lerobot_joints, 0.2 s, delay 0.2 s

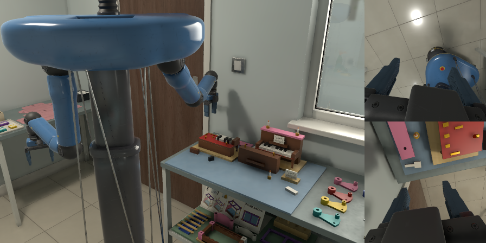R joints 26 44 59 0 -103 111, 613 -480 913, 0 0 -100, -68 73 0, 64. L joints 44 -5 112 0 -107 -27, 310 440 809, 0 0 -100, 30 -95 0, 94. Torso joints 675. Base. Camera -1157 -152 1563, 93 -8 -37, -9 -100 -1
{"right_j1.pos": 26.3, "right_j2.pos": 43.9, "right_j3.pos": 58.8, "right_j4.pos": 0.0, "right_j5.pos": -102.9, "right_j6.pos": 110.6, "right_grip.pos": 68, "left_j1.pos": 44.4, "left_j2.pos": -4.7, "left_j3.pos": 111.7, "left_j4.pos": 0.1, "left_j5.pos": -107.1, "left_j6.pos": -27.0, "left_grip.pos": 100, "t1.pos": 675.3, "forward.pos": 0.0, "left.pos": 0.0, "turn_left.pos": 0.0}

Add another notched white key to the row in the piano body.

{"right_j1.pos": 29.0, "right_j2.pos": 51.2, "right_j3.pos": 46.8, "right_j4.pos": -0.3, "right_j5.pos": -98.1, "right_j6.pos": 113.0, "right_grip.pos": 68, "left_j1.pos": 44.4, "left_j2.pos": -4.7, "left_j3.pos": 111.7, "left_j4.pos": 0.0, "left_j5.pos": -107.1, "left_j6.pos": -27.0, "left_grip.pos": 100, "t1.pos": 675.2, "forward.pos": 0.0, "left.pos": 0.3, "turn_left.pos": 0.0}
